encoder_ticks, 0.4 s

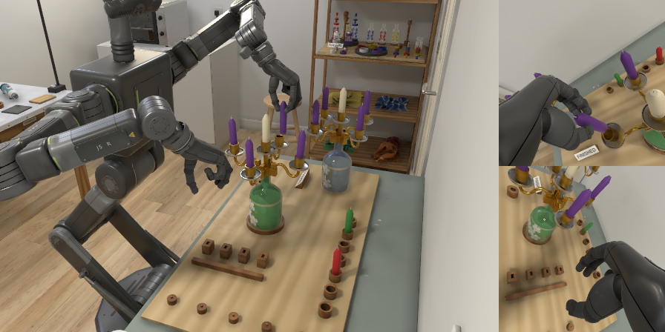R joints 97 79 -79 117 105 -67 -11, 399 -281 1055, -1 0 -100, 65 76 0, 46, tips 15 16 124, 24 77 126, 6 77 126, -10 41 66, -21 39 60. L joints 131 34 -108 112 84 -72 82, 471 90 1121, 1 -5 -100, -100 -3 -1, 13, tips 15 -30 124, 24 -57 125, 6 -59 125, -10 -42 56, -22 -41 51. Torso joints 288. Base. Camera 805 -1046 1571, -32 82 -48, 93 36 -2
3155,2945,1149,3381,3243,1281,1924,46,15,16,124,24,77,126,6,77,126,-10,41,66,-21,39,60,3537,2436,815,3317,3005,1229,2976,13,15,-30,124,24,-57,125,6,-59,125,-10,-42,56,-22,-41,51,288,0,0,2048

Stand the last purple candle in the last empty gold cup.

3154,2945,1149,3381,3243,1281,1924,45,15,16,124,24,77,125,6,76,126,-10,41,66,-21,39,60,3541,2458,817,3350,3011,1236,2965,0,16,-42,121,22,-51,123,6,-54,123,-10,-42,56,-21,-41,52,288,0,0,2048
